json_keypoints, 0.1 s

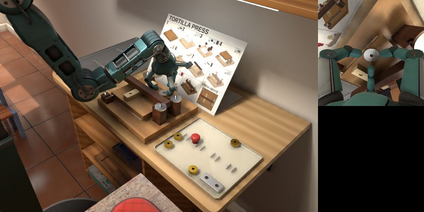R 515 -141 77, 0 0 -100, -99 -13 0, 47, tips 0 -32 137, 28 16 137, -28 16 136. Base. Camera -172 -780 723, 57 55 -61, 69 -72 -1
{"arm": {"points": [515.2, -141.0, 197.4, 548.5, -136.6, 77.4, 481.7, -145.1, 77.4], "thumb": [0.0, -32.1, 136.6], "index": [27.7, 16.0, 136.6], "middle": [-27.6, 15.9, 136.5]}, "base": [0.0, 0.0, 0.000]}

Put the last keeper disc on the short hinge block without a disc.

{"arm": {"points": [515.0, -141.7, 186.6, 548.6, -137.3, 66.6, 481.4, -146.1, 66.6], "thumb": [0.0, -32.0, 136.6], "index": [27.0, 15.8, 136.5], "middle": [-26.7, 15.5, 136.6]}}
